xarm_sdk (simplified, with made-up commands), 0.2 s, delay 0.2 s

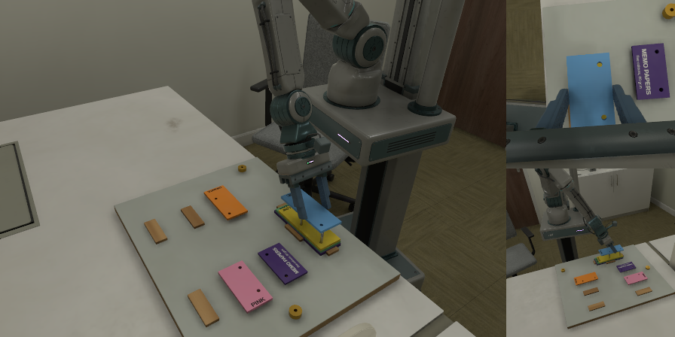R 367 311 102, -6 46 -89, 99 15 1, 57. Base. Camera 754 865 645, -33 -77 -55, -92 40 0
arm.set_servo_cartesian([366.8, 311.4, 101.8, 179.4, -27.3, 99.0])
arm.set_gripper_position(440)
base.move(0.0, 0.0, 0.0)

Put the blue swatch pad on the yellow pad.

arm.set_servo_cartesian([360.1, 309.8, 88.5, 179.7, -27.4, 99.0])
arm.set_gripper_position(379)
base.move(-0.2, 0.0, 0.0)
